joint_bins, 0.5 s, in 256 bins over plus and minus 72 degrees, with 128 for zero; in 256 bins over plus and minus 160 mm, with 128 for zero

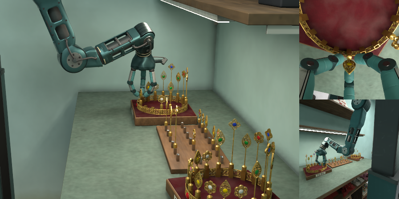R joints -15 12 101 36 -96 123, 429 158 106, -4 -1 -100, -14 -99 2, 23, tips 0 -20 152, 17 10 152, -17 10 152. Torso joints 799. Base. Camera 305 -1393 534, 10 95 -28, 100 -9 1

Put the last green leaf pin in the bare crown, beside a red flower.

133 131 141 134 117 138 36 128 128 128 128 128 128 128 128 128 128 128 128 128
